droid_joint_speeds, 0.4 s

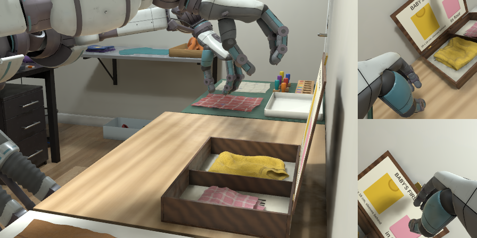R joints 143 58 -92 104 56 -54 33, 891 -285 309, 45 -15 -88, 86 34 38, 33, tips 22 31 153, 29 84 155, 6 85 155. L joints 135 45 -89 117 67 -74 62, 731 61 175, 0 0 -100, -97 25 0, 28, tips 22 -34 153, 30 -82 154, 5 -82 154. Torso joints 280. Base. Camera 998 -1203 438, -29 92 -27, 95 30 0

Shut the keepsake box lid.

[-0.06, -0.07, 0.03, -0.05, -0.31, 0.06, 0.47, 0.77, -0.001, -0.001, 0.002, 0.000, 0.005, 0.002, 0.000, -0.002, -0.001, 0.00, 0.00, 0.00, 0.00, 0.00, 0.00, 0.00, 0.77, 0.000, 0.000, 0.000, 0.000, 0.000, 0.000, 0.000, 0.000, 0.000, 0.000, 0.000, 0.000, 0.000]
